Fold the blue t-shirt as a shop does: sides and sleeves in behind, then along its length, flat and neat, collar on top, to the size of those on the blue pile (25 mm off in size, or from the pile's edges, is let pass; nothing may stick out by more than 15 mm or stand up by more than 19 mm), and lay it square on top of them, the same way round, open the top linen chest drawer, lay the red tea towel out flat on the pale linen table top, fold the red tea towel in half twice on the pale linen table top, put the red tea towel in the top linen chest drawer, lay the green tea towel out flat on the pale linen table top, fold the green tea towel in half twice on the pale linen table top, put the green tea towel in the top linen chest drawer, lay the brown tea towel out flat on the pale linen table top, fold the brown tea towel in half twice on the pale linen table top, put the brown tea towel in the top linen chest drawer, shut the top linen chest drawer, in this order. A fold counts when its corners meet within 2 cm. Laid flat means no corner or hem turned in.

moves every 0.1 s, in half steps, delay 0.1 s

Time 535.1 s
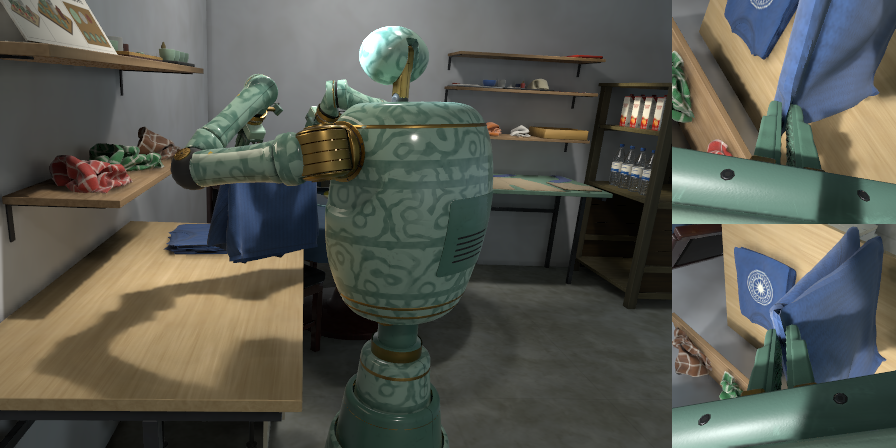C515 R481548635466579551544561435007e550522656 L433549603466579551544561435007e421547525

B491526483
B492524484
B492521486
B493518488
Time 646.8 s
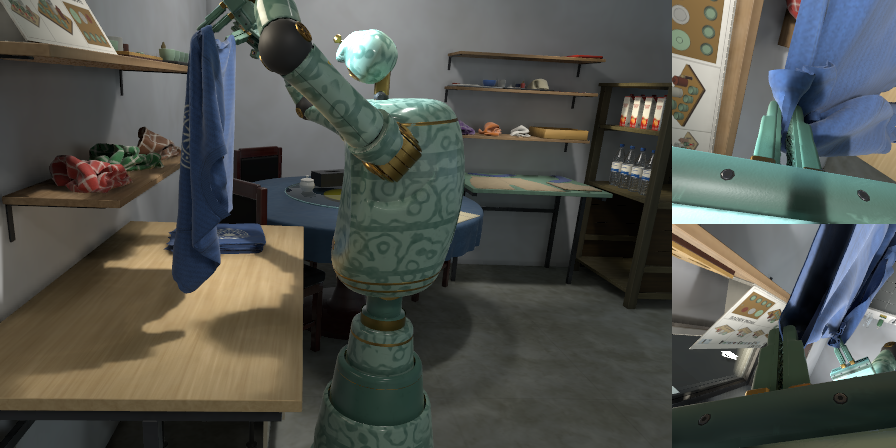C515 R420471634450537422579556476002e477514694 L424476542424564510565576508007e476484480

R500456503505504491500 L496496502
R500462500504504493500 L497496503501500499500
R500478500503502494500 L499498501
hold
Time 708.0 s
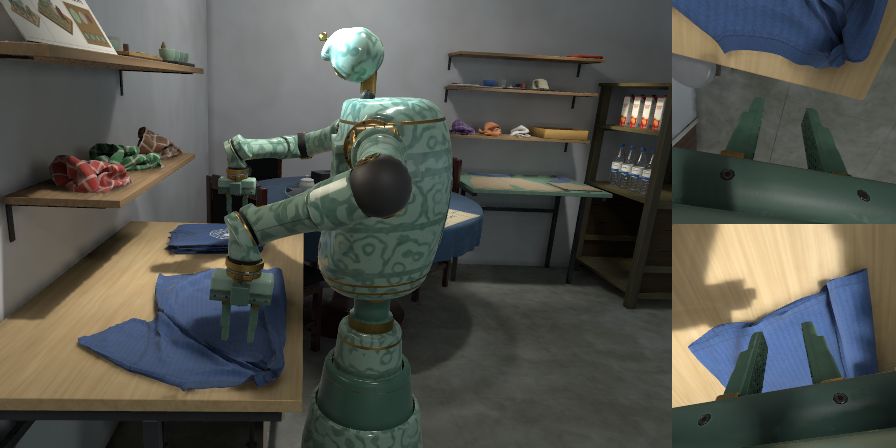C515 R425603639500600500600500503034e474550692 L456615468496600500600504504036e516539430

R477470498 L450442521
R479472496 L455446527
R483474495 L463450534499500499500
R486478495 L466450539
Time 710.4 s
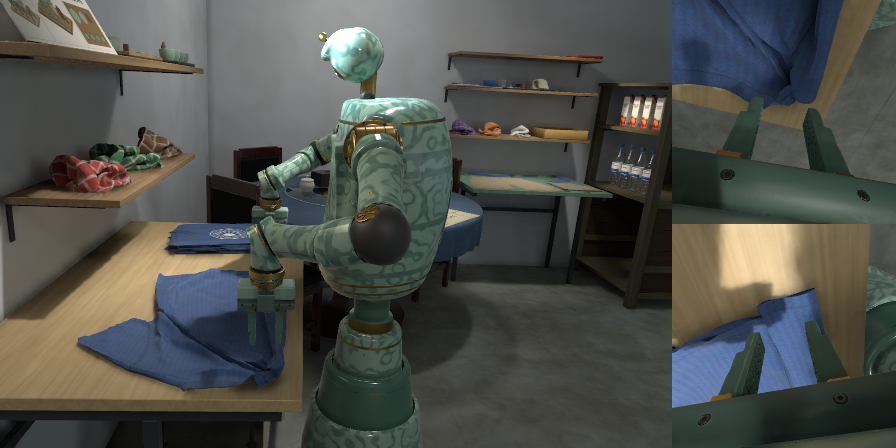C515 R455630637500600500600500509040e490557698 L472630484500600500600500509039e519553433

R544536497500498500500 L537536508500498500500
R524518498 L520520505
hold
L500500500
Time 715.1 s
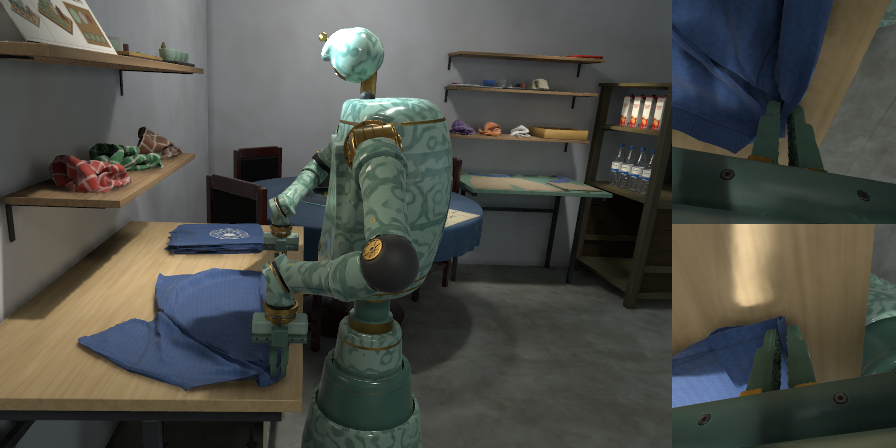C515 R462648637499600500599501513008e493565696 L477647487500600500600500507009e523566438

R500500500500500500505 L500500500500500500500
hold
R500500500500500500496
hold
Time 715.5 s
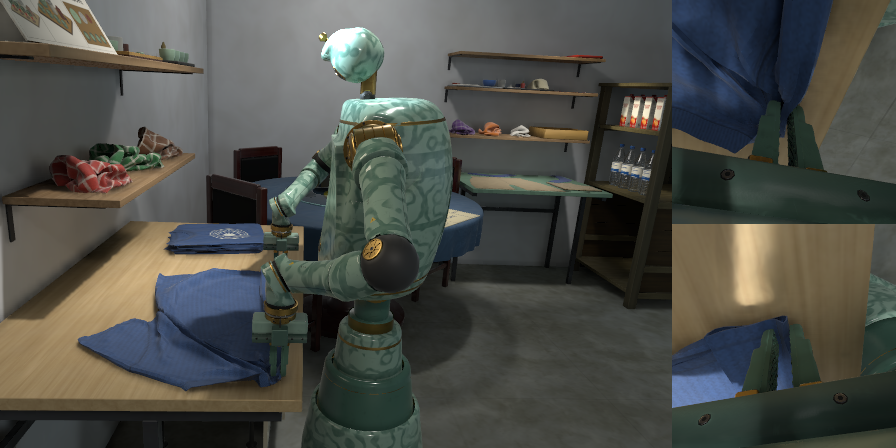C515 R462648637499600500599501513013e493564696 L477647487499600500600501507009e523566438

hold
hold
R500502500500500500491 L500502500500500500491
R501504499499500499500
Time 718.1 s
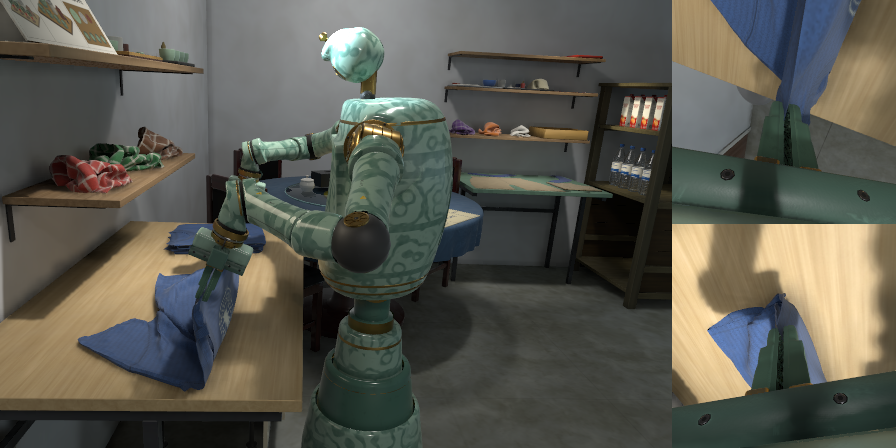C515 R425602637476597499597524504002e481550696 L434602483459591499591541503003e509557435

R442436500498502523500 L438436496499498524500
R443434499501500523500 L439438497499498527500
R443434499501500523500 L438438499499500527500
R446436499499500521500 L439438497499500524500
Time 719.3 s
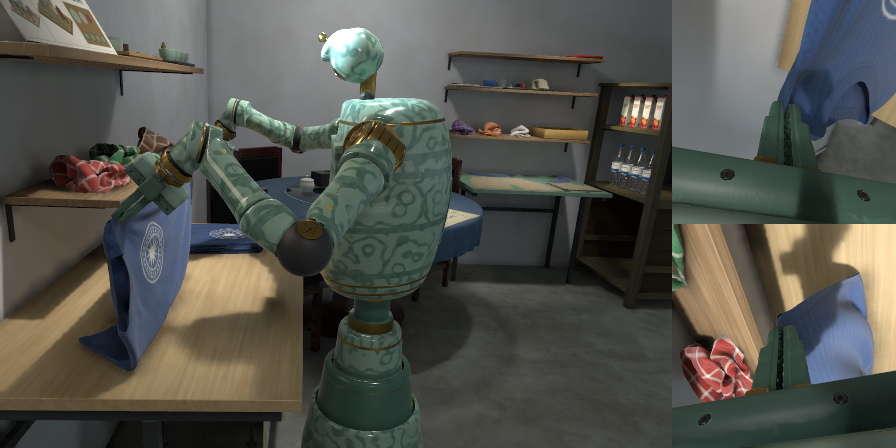C515 R391562636436577497577564503002e469544690 L396562481425566497566576502003e486562445

R455436498499500521500 L448436497499500516500
R455436498499500521500 L448436497499500516500
R458438498499500521500 L449436498500500517500
R459438500499502521500 L450436500500500517500
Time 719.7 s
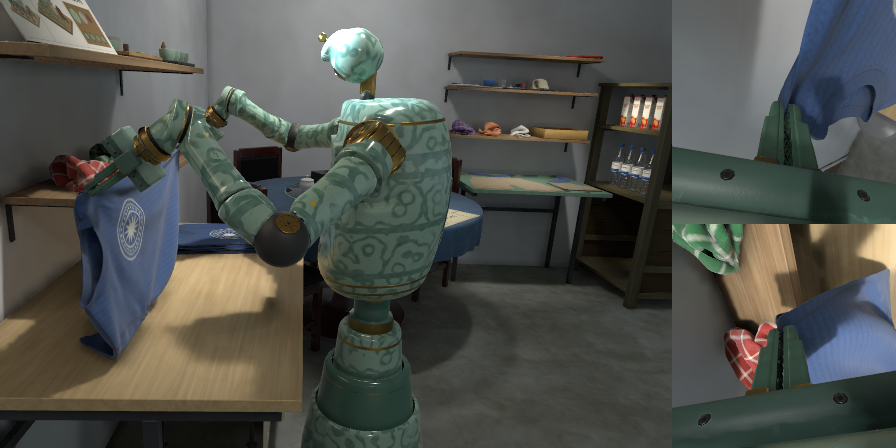C515 R381549636426567497567575502002e465543686 L384549481418557497557582502003e476560450

R462440500499502521500 L453440497499498516500e461490529
R477462498 L472462498
R493484499500500506500
L501498499500500503500
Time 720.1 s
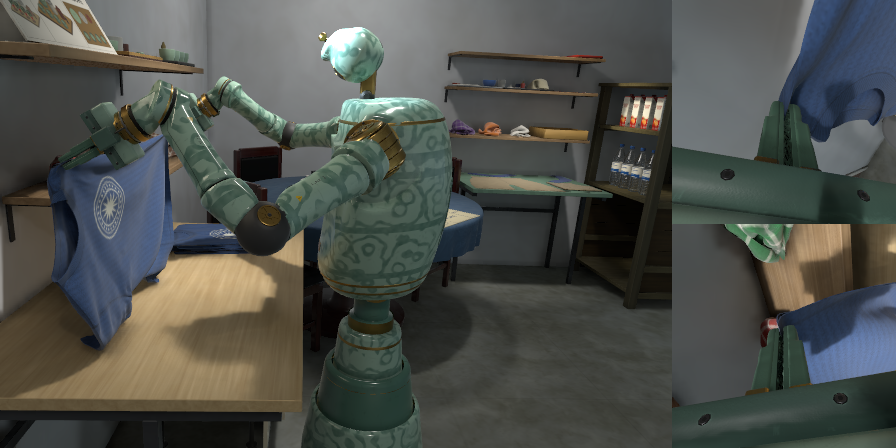C515 R374540635419558497558581502002e462541684 L376540481414551497551586502003e471558454

hold
R501500501
hold
hold
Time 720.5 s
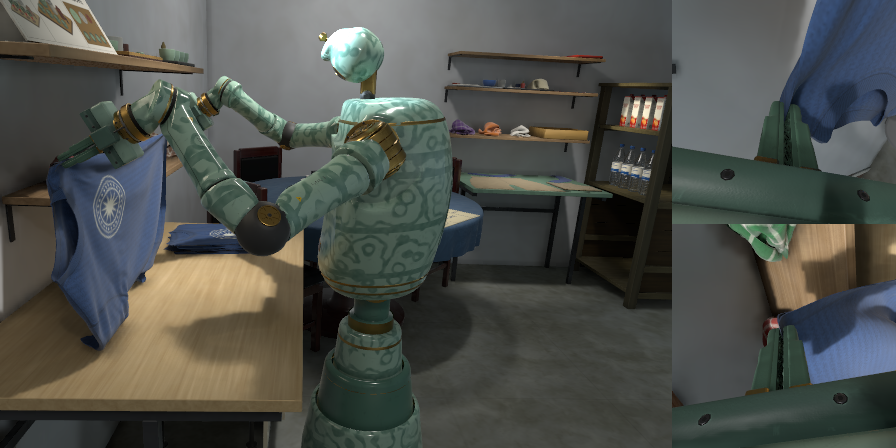C515 R374540635418558497558582502002e462542684 L376540480414550497550587502003e471558454

L503498500
hold
hold
hold
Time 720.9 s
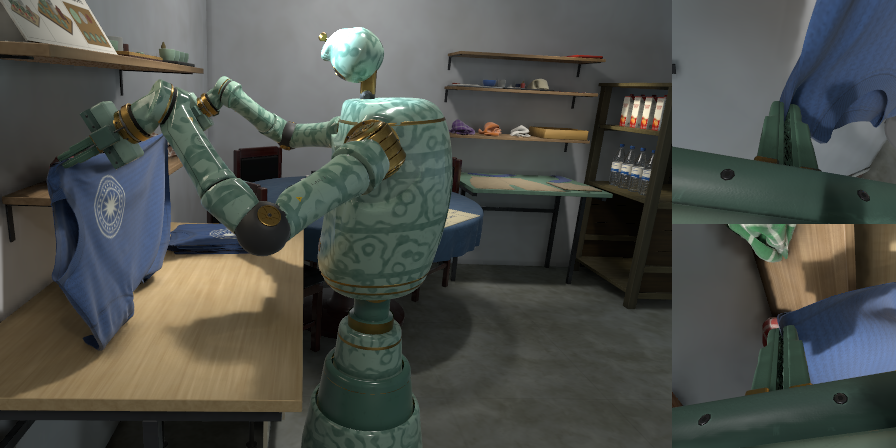C515 R374540636418558497558582502002e462542684 L376540480414550497550586502003e471558454

hold
hold
hold
hold
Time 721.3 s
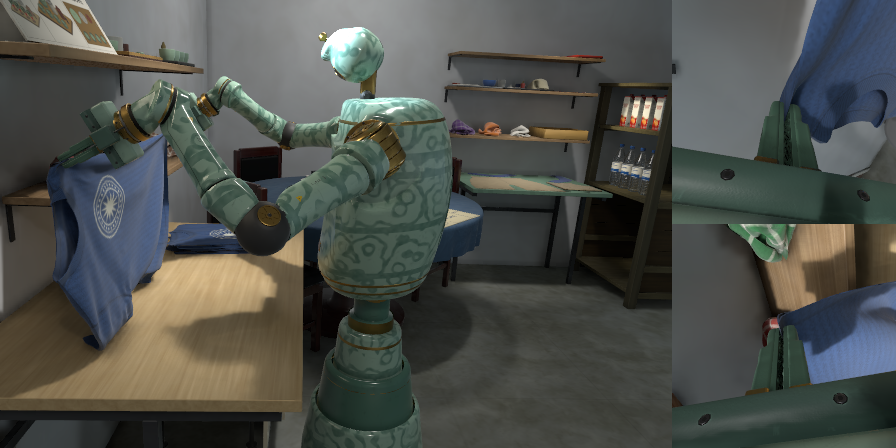C515 R374540636418558497558582502002e462542684 L376540480414550497550586502003e471558454

hold
hold
hold
hold
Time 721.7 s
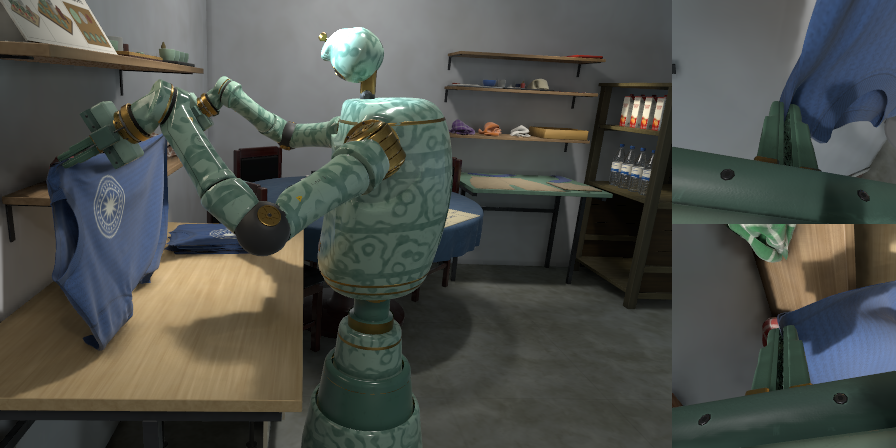C515 R374540636418558497558582502002e462542684 L376540480414550497550586502003e471558454

hold
hold
hold
hold
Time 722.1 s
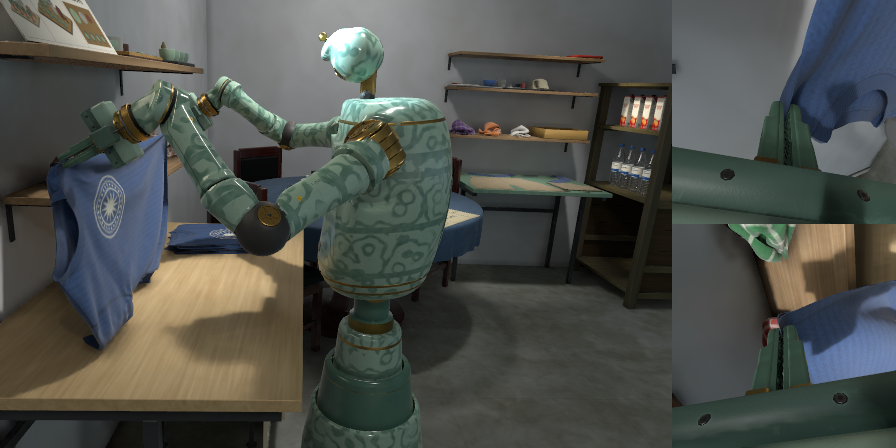C515 R374540636418558497558582502002e462542684 L376540480414550497550586502003e471558454

hold
hold
R502498507
R502496513
R500496517
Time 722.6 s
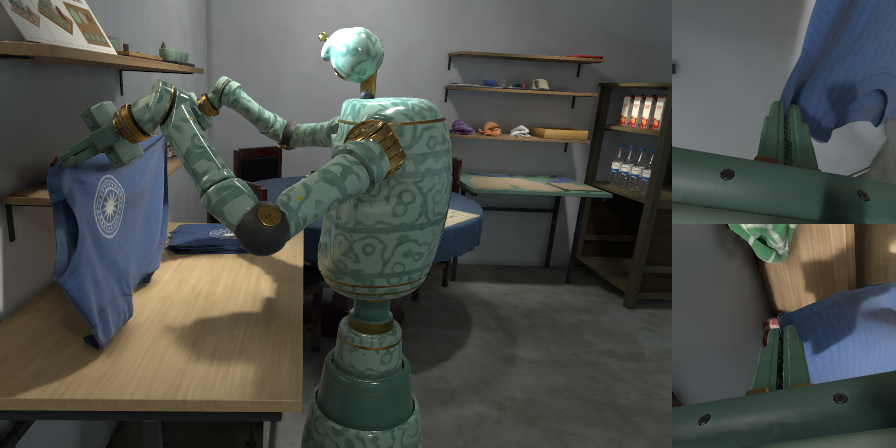C515 R374539637418558497558582502002e463541685 L376540480414550497550586502003e471558454

R500496517
R500498511
hold
hold
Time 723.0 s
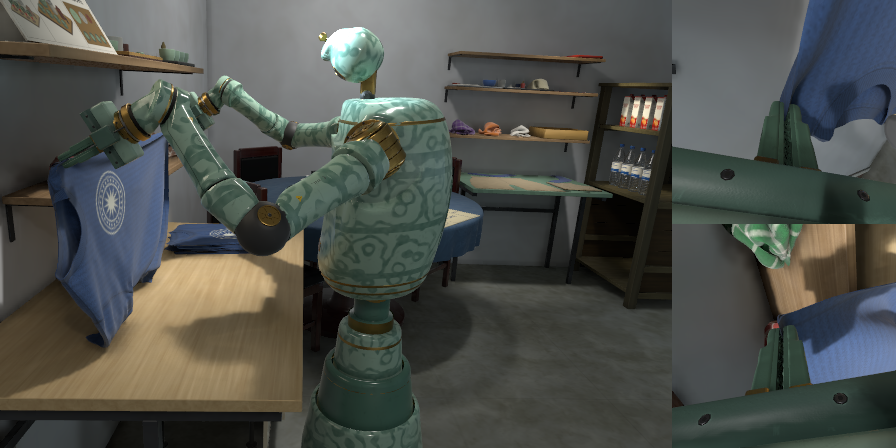C515 R374539639418558497558582502002e464541686 L376540480414550497550586502003e471558454

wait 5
R514520500500500494500 L517520500500500497500
R528542499501500487500 L534542502500500494500
R537552499501500484500 L542552502501500493500
R537552499501500484500 L545554499500500492500
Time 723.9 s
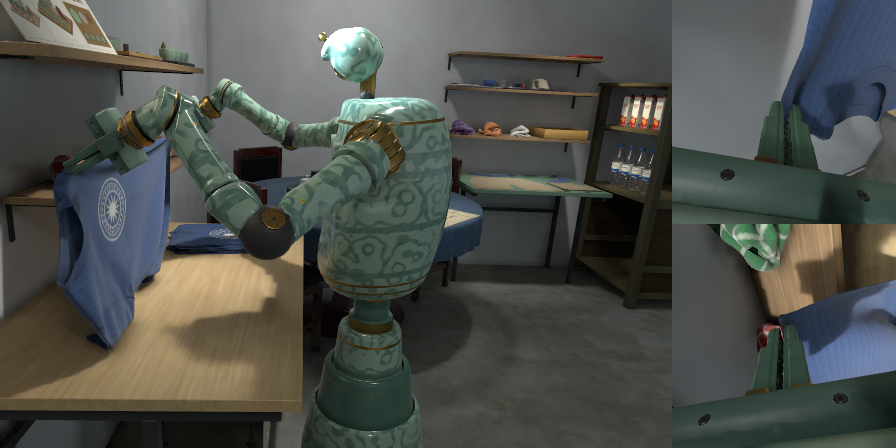C515 R377545639422562497562578502002e466543688 L380545481415552497552585502003e476561451

R538556500501500484500 L547556500500500492500
R540556502500500483500 L548554502500500492500
R544558500499500480500 L550556500501500490500
R548558502501500479500 L552558500501500490500e546512480
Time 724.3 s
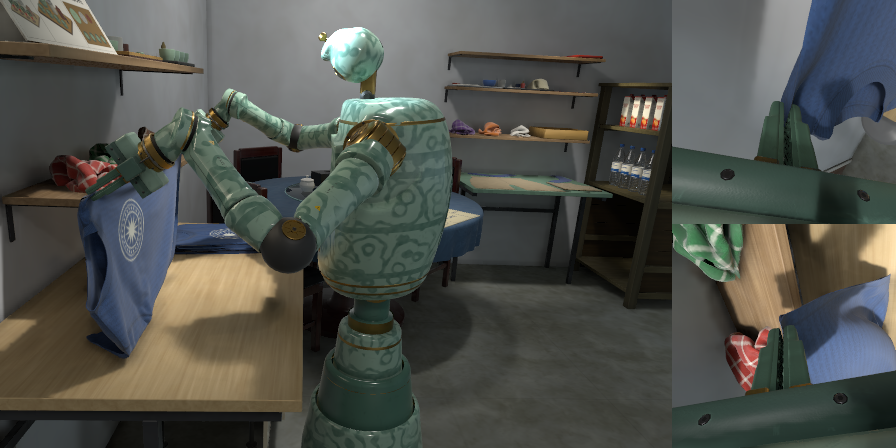C515 R386557639430571497571570502002e470544691 L390557481418557497557582502003e486564446

R550558503502500477500 L554558501501500490500
R552562503502500477500 L557560501500500489500
R554560501502500477500 L557560501498500490500
R558562503501500476500 L559560501500500492500
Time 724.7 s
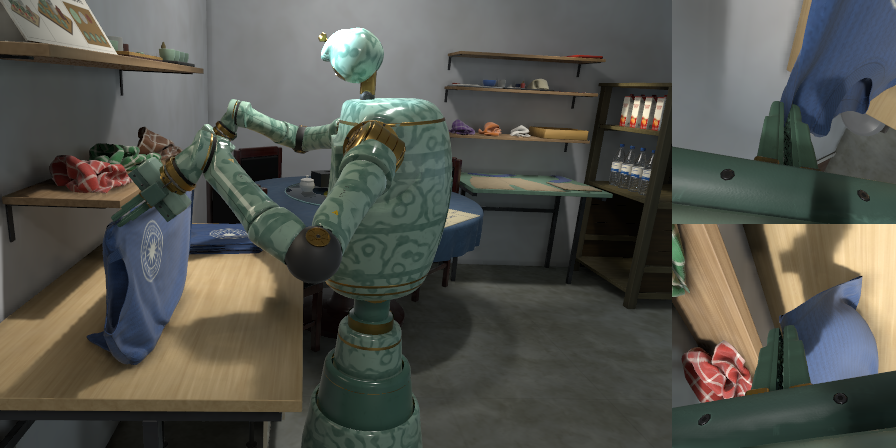C515 R396570639441581498581559503002e474545693 L402570481423563497563578502003e497565442

R558560503499500477500 L559560501501500490500
R558560503499500477500 L559560501500500489500
R557560501502500477500 L558560500500500489500e552492486
R555560503502500477500 L557560501500498489500e548492487
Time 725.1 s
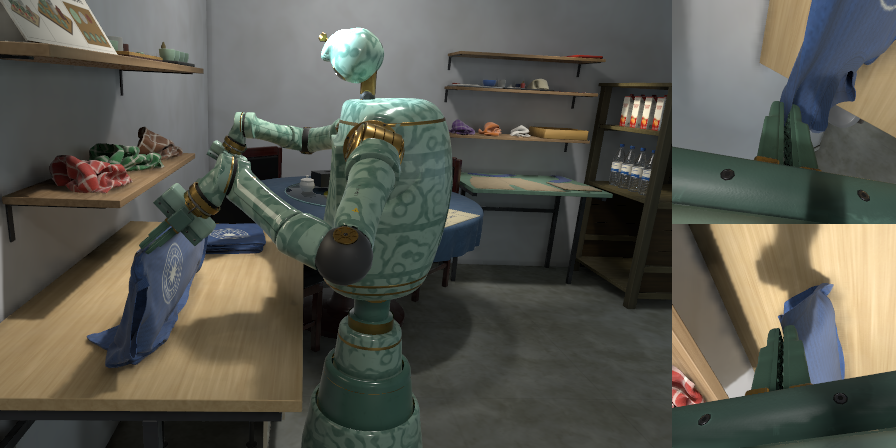C515 R408583640455589498589545503002e479546696 L414583482427568498568573502003e509563438

R557560501501500482500 L557560501500498489500e541486489
R554558501501500484500 L555558500500500489500e541484489
R552558503501500484500 L555558500501500487500
R551558502500500486500 L555560500501500487500
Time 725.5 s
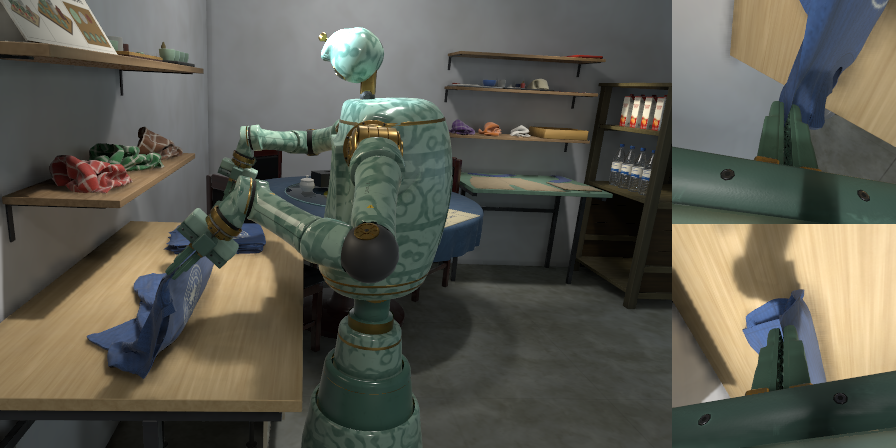C515 R420596640467594499594533503002e483548698 L426595482432574498574568503003e518560436

R551558502500500486500 L555560500501500487500
R551556502500500486500 L555558503498500487500
R551556502501500487500 L554558501498500487500
R552556503501500487500 L554556501501500487500
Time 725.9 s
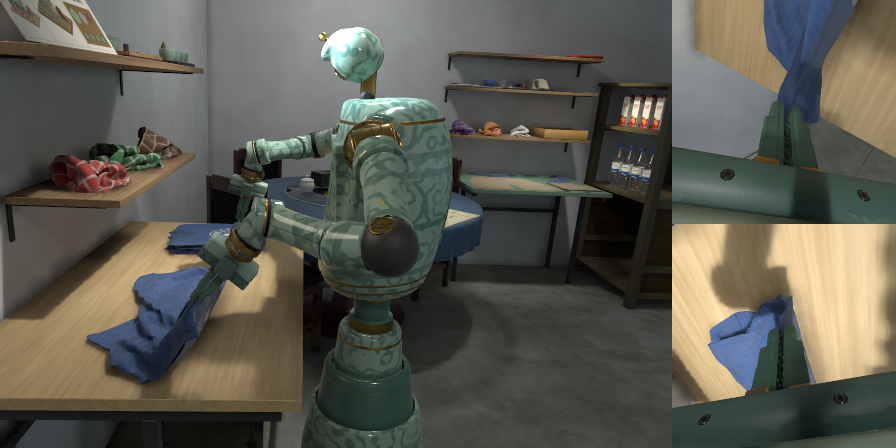C515 R431608640477597499597523503002e487551699 L438608483439579498579561503003e524558435

R551554502500500486500 L552556500501500487500
R551554502500500486500 L552554500498500487500
R550552503502500486500 L552552500498500487500
R551550502501500487500 L552552500501500487500
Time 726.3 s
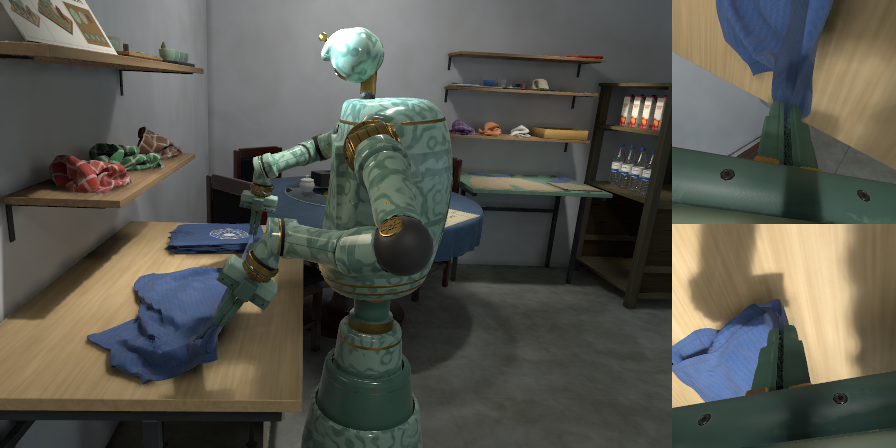C515 R442620641487599499599513503002e490553699 L449620483446584498584554503003e529557435

R550548500 L551550502501500490500
R550550500 L551550502500500492500
R550548503500500503500 L551550502500498494500
R550548503 L551550502500498494500e537516513
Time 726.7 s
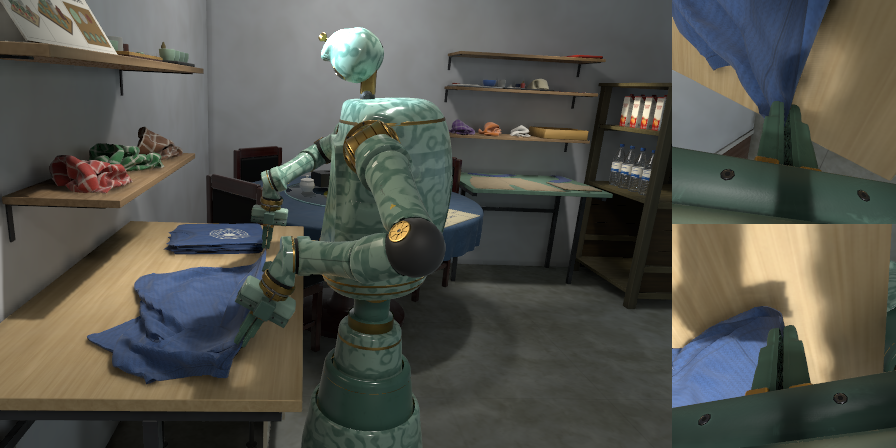C515 R452631641491600499600509503002e495555700 L459631484452588499588548503003e535559437

R548544502499500504500 L548546502500500494500e533512512
R545542502 L545542502500500492500e526508508
R541536500500500503500 L541536500500500492500e520506508
R535528500502500504500 L535530500500500494500
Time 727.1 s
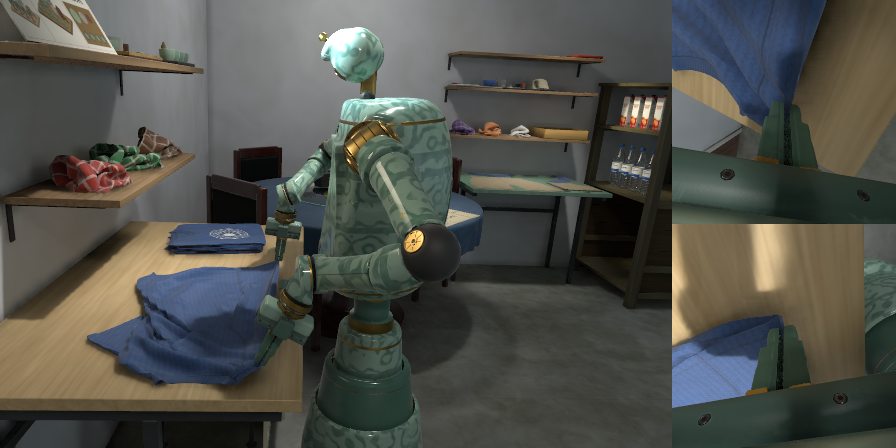C515 R462640641488599499599512503002e499557701 L469640484456590499590544504003e541561439

R528522502500500506500 L530524501
R523518502 L523518499
R518514501500500503500 L517512500
R514508500499500504500 L513508501
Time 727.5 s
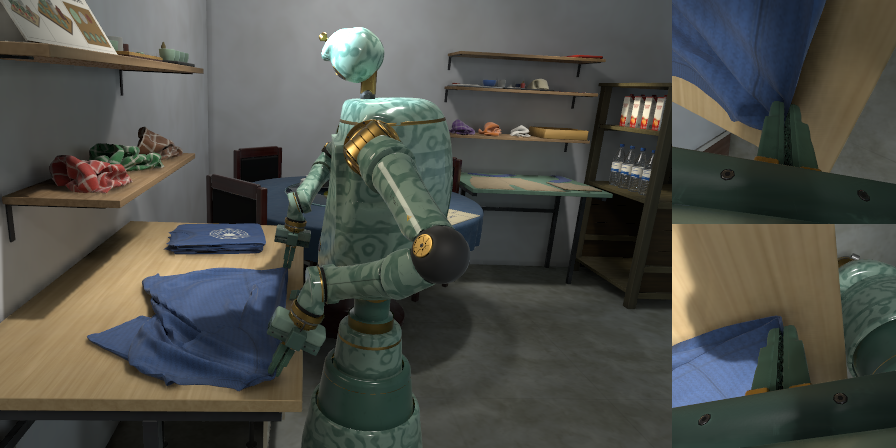C515 R468645642485599499599515503002e502558701 L475645484458591499590543503003e544562440

R508504500
L503502500
hold
hold
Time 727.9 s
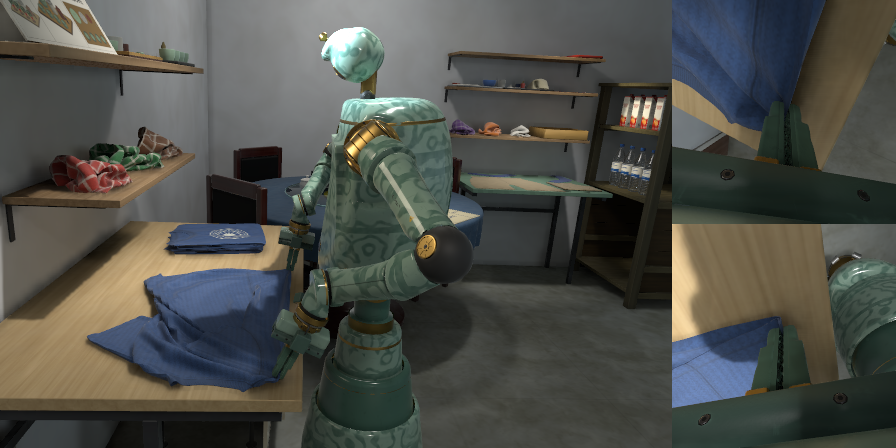C515 R469646642483599499598517503002e503557701 L476646484458591499590543504003e545562441

R500498500
R500498500501500501510 L501498499499500499510
R500498500501500501508 L501498499499500499508
hold
hold
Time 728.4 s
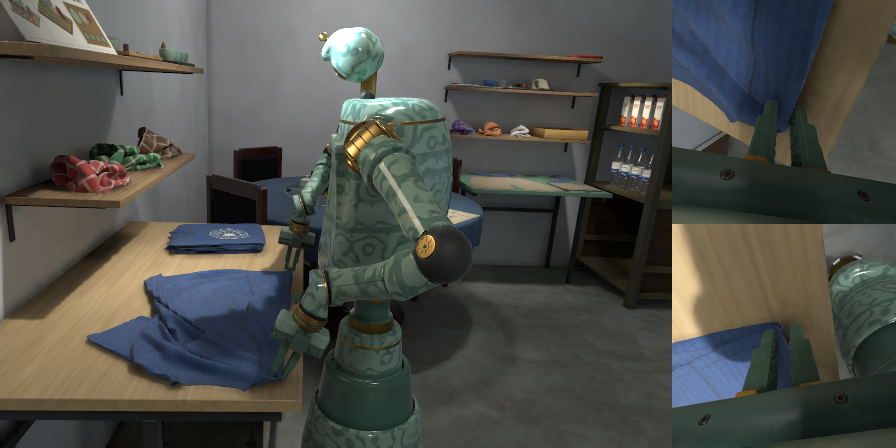C515 R469646642482598499598518504010e503557701 L476646484458591498591542503011e545562441

hold
R500500500
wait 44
R500500500500500500510 L500500500501500501511
hold
L500500500500500500500
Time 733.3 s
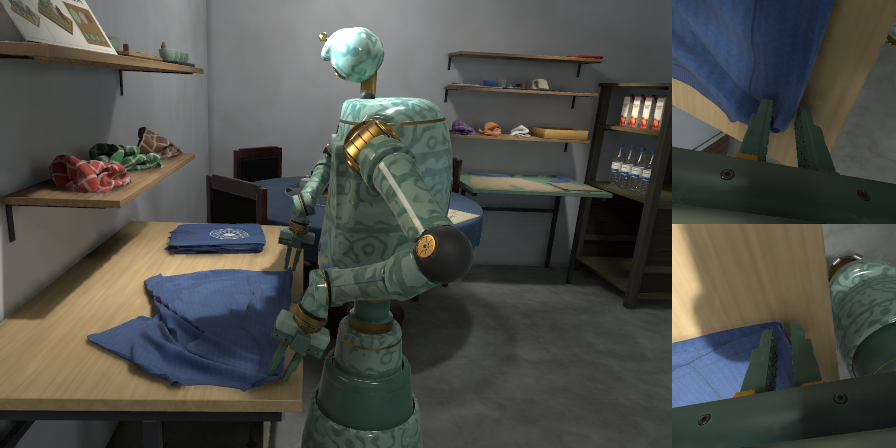C515 R469646642483598499598517504020e503558701 L476646484458591499590542504022e545562440

hold
R501498501 L500498500
R502490504 L506492494
R502482507 L511484486
R502472510 L512476476
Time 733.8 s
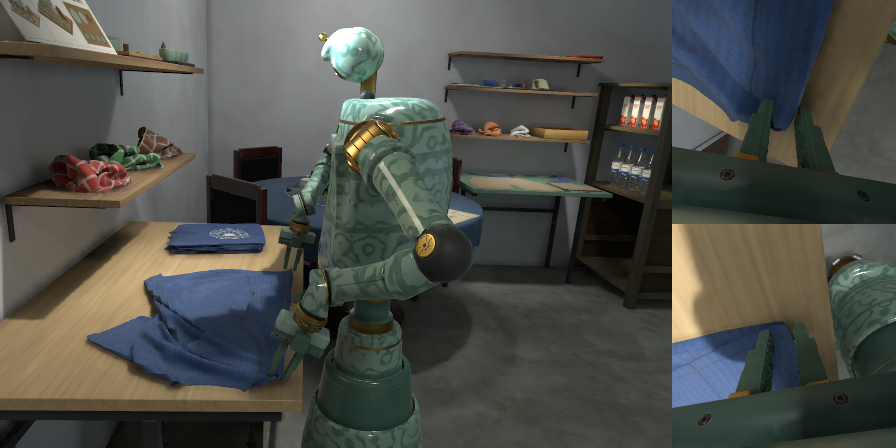C515 R470645642483598499598517504020e503556702 L477645483458591498591542504022e544559439

R502466513501500499504 L512472467499500499503
R495464511500500494500 L506474464500500492500
R485466510500500492504 L498478462501500482500e451438473
R469466509500500489500 L485480461501500476500e463460484
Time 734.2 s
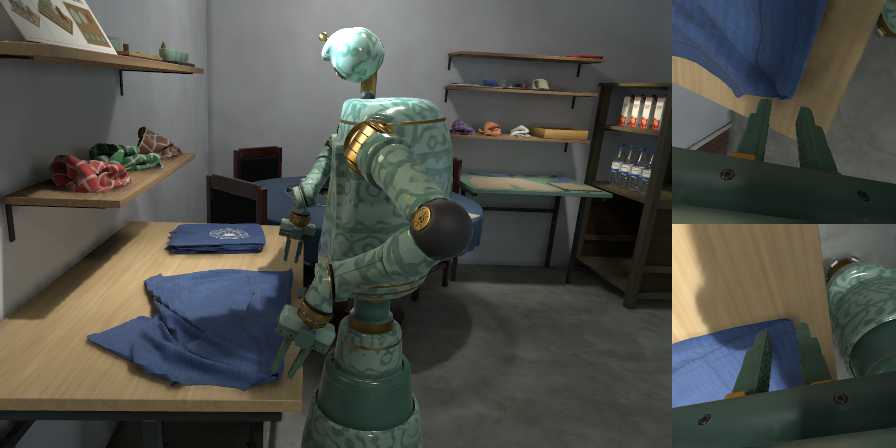C515 R469638644485599499599515503029e504550704 L479640477462592499592538503025e538545433

R456464508501500487504 L478480460501500476505e480478492
R446464507501500487500 L471476467501500476500e470488494
R439464506501500487504 L467472477499500477500e459488491
R436462503500500489500 L457462487501500479500e453488491
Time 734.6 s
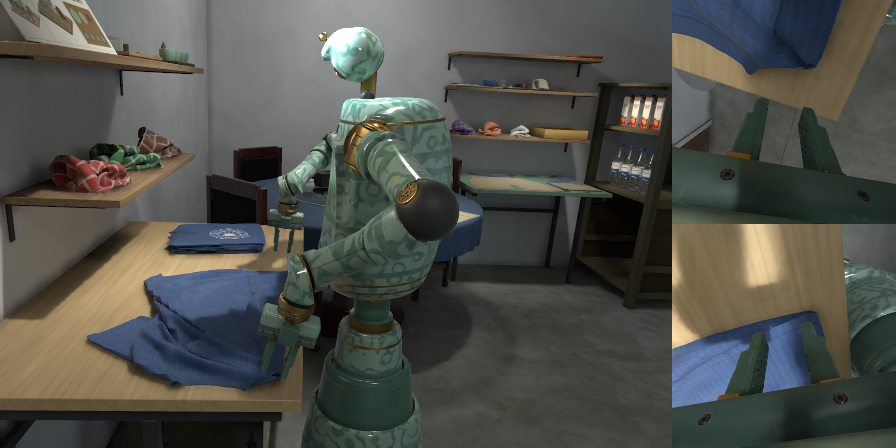C515 R459630646494600500600506503037e498550703 L474635469478598500598522503030e531541431

R439460500501498490500 L449450496501500482504e440482493
R443456499501498493500 L439438503501500484500e423466494
R442454497 L431430503501500484500e405444495
R442452497 L426426502501500484500e397426504
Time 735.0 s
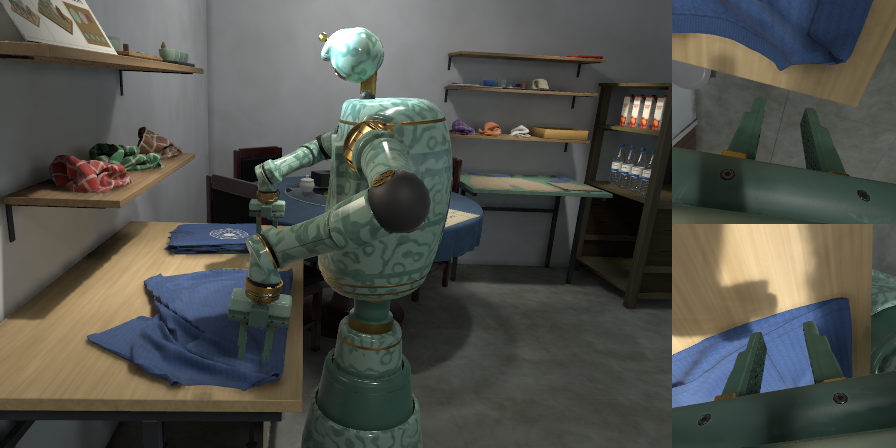C515 R446621646500600500600500504036e491551700 L462624468491600500600509503034e516534430

R442450494 L428426503501500484500
R442450492 L432432510501500490500
R440448490 L434436517
R439444486 L436442527
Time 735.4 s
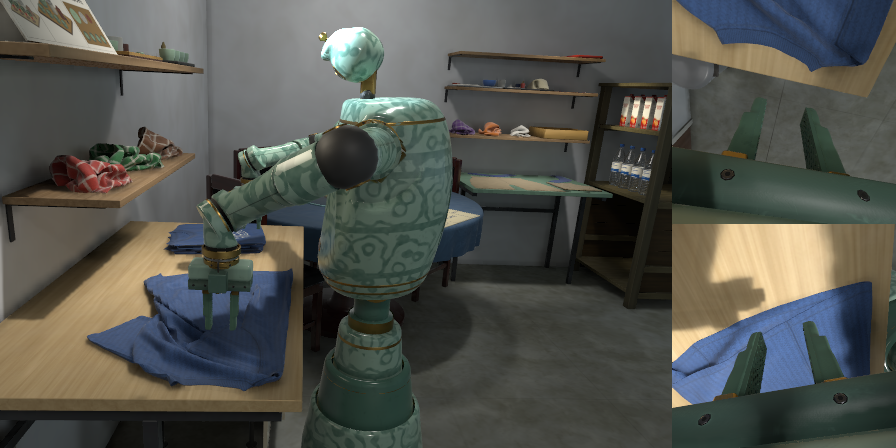C515 R434611644501600500600499504036e482551696 L447610470500600500600500503034e499519434

R437440485 L434444537
R437442485 L438446545
R440444485 L443448548
R461462488 L463466534
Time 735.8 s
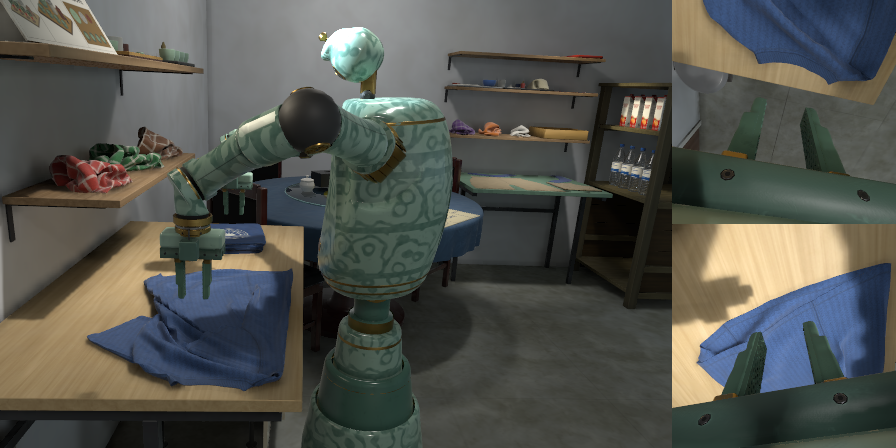C515 R420599641501600499600499504036e471548690 L433598478500600500600500503034e485508442

R486484495
hold
hold
hold
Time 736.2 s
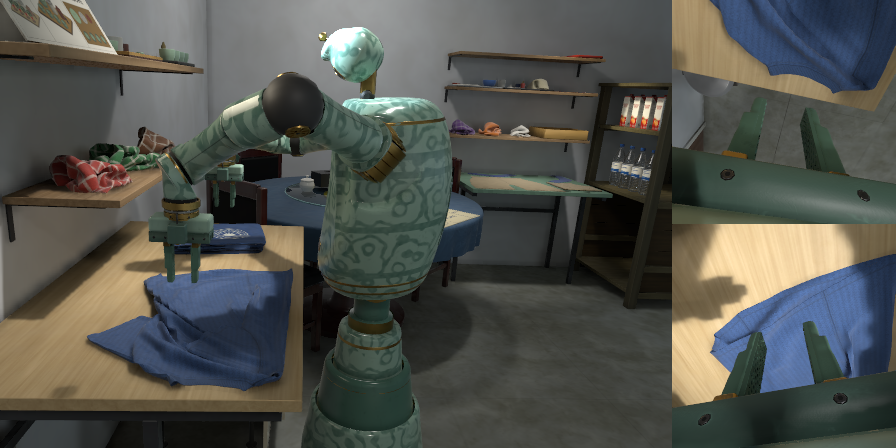C515 R417595640500600500600500504036e469548689 L430595480500600500600500503034e483507443

hold
hold
R501500501
hold
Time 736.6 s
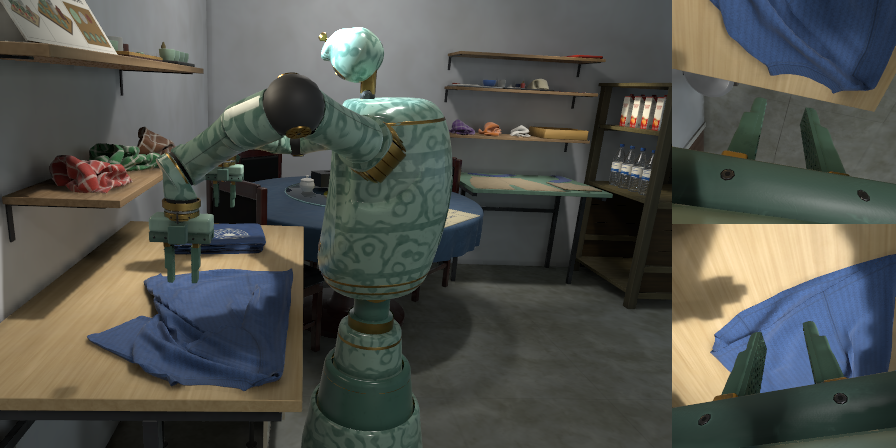C515 R417595640500600500600500504036e470548689 L430595480500600500600500503034e483507443

hold
hold
L501498499500498500500
L501498493500496500500
L501494479497492503500
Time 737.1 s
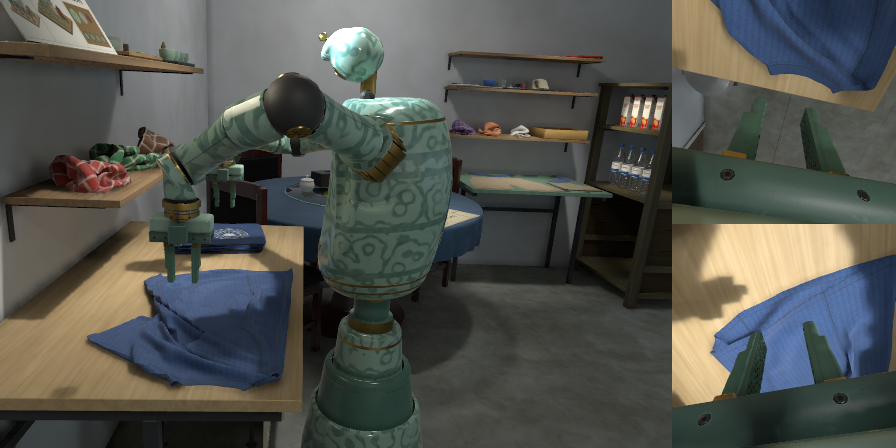C515 R417595640500600500600500504036e470548689 L430595480500600500600500505034e484507443

L500492462496484504500
L501488446494478506500
L504488432494472506500
L508488422495466509500
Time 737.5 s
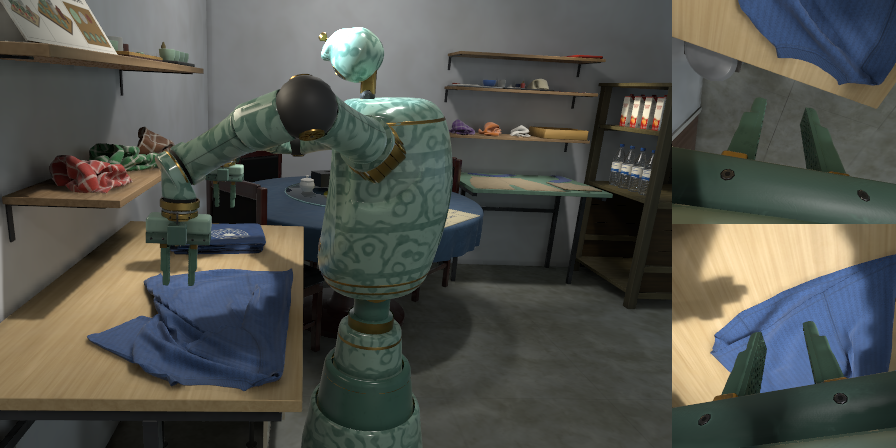C515 R417595640500600499600500504036e470548689 L430593469496600497598504520034e491508439

L513490416495460509500
L520496415497456509500e559518476
L526504414500452508500e560526477
L529514423500450508500e560542477
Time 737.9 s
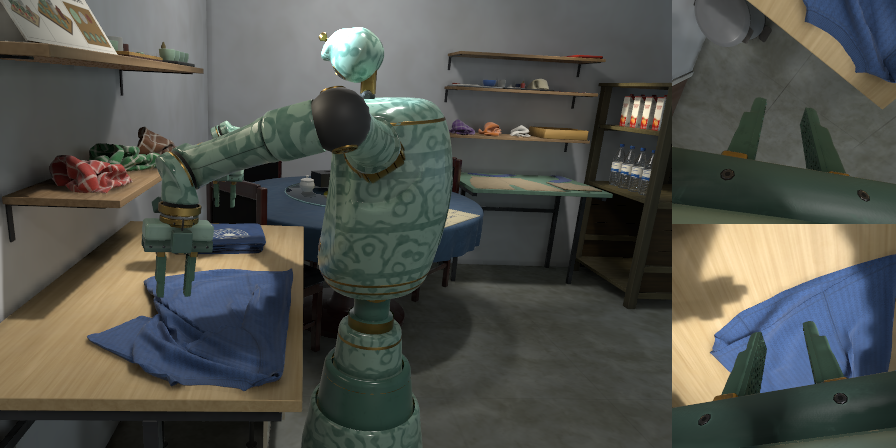C515 R417595640500600499600500504036e470548689 L434592451491599493586511549034e504513434

L529526434504450507500e559558479
L527538451507452507500e551566485
L522548471510454504500e538574492
L511558494513456504500e524584495
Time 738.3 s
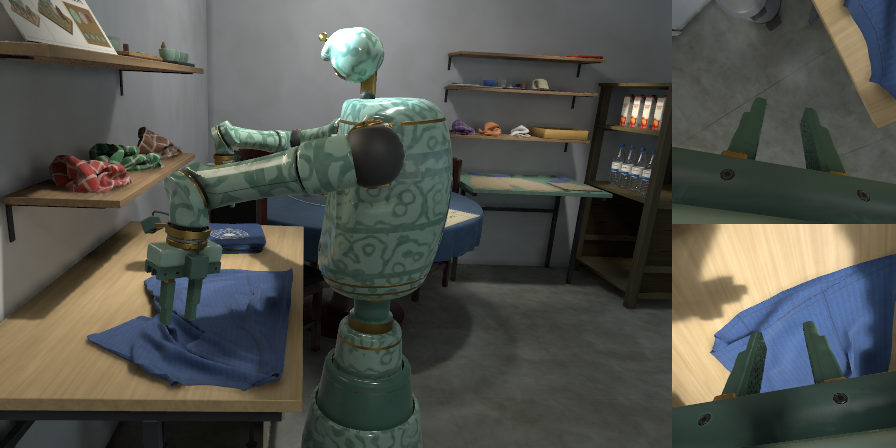C515 R417595640500600499600500504036e470548689 L439599440488599495563511577034e515527430

Re501500501 L498564517514462502500e510590501
L484562540514468502500e492592509
L463558565513474504500e471594516
L453554582513480504500e455588524
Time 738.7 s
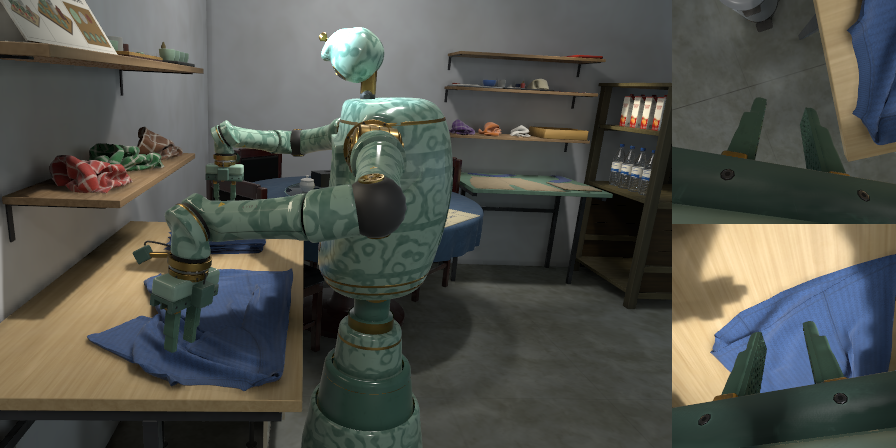C515 R417595640500600500600500504036e470548689 L436613448487599502542504591034e513546432

L440538592510486504500e443572528
L435524601507490504500e430560533
L432510604504494507500e425546536
L429498607502498507500e420532540
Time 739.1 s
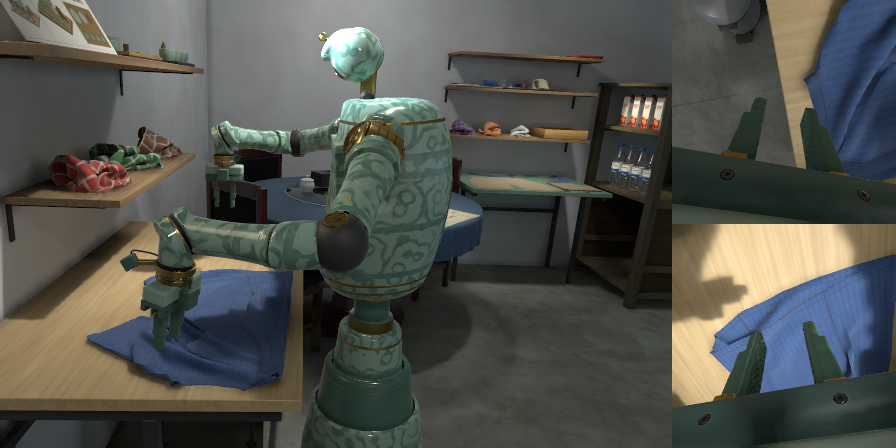C515 R417595640500600500600500504036e470548689 L423619468483598507534499594034e499560439

L432488601497502509500e419518542
L437480595496502510500e423508540
L444474585495502511500e430500539
L450470573493504510500e439492536
